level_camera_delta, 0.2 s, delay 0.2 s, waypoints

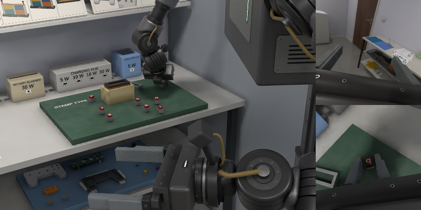R 7 679 1716, 13 71 70, 98 0 -18, 29. L -70 362 558, -97 7 21, 21 -1 98, 110. Camera 727, -1 41 91, 100 2 0

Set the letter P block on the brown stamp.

R500501499500500500480 L500500500
